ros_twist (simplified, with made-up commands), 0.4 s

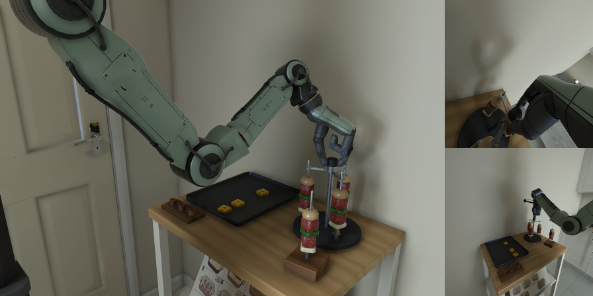R 715 -130 229, 0 0 -100, 55 -84 0, 13, tips 16 33 148, 21 76 150, 8 54 76, -14 52 67. Base. Camera -153 -614 584, 65 69 -32, 73 -69 -1

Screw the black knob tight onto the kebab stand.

twist: {linear: {x: 0.000, y: 0.000, z: 0.000}, angular: {x: 0.00, y: 0.00, z: 0.00}}
gripper: {position: 0.021}
thumb: {thumb_x: 0.004, thumb_y: -0.019, thumb_z: 0.000}
index: {index_x: -0.003, index_y: 0.019, index_z: -0.001}
middle: {middle_x: 0.000, middle_y: -0.002, middle_z: 0.009}
ring: {ring_x: 0.000, ring_y: -0.004, ring_z: 0.010}
cmd_vel: {linear: {x: 0.000, y: 0.000}, angular: {z: 0.000}}
